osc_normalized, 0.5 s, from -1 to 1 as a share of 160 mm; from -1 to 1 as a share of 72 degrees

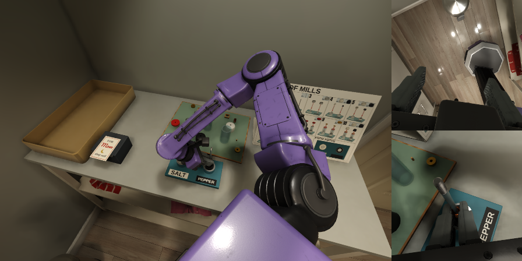R 327 -331 89, -30 -60 -74, -89 45 0, 12. L 364 434 458, 0 0 -100, 0 -100 0, 94. Base. Head -43 50. Camera 107 -53 683, 47 -45 -76, -69 -73 0

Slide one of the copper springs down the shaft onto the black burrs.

[0.002, 0.001, -0.028, 0.000, 0.000, 0.000, 0.96, 0.000, 0.000, 0.000, 0.000, 0.000, 0.000, -1.00, 0.000, 0.000, 0.000, 0.000, 0.000]
